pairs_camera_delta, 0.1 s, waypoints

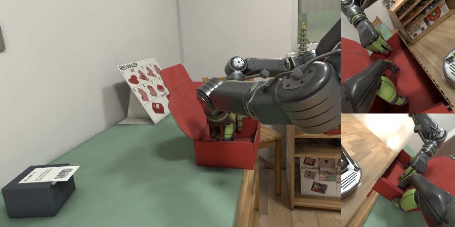R 226 46 974, 7 98 21, -33 22 -92, 6, tips 16 33 124, 24 53 125, 6 53 124, -11 43 56, -22 42 51. L 170 111 853, 9 96 25, -31 27 -91, 78, tips 15 0 125, 24 -95 125, 6 -93 124, -10 -41 65, -21 -39 59. Base. Camera 1132, -10 -96 -25

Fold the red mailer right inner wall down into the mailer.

R: position x=+3 y=+18 z=+5 rotation rx=+1.0 ry=+0.1 rz=-0.9 grip=-6 thumb thumb_x=+0 thumb_y=+12 thumb_z=-4 index index_x=-1 index_y=-5 index_z=-2 middle middle_x=+0 middle_y=-3 middle_z=-1 ring ring_x=+0 ring_y=+0 ring_z=+0 little little_x=+0 little_y=+0 little_z=+1 | L: position x=+3 y=+13 z=-3 rotation rx=-1.7 ry=+0.5 rz=+0.0 grip=-1 thumb thumb_x=+0 thumb_y=+1 thumb_z=+0 index index_x=+0 index_y=+2 index_z=+0 middle middle_x=+1 middle_y=+0 middle_z=+1 ring ring_x=+0 ring_y=+0 ring_z=+0 little little_x=+0 little_y=+0 little_z=+0 | base forward=+0 left=+0 turn_left=+0.0
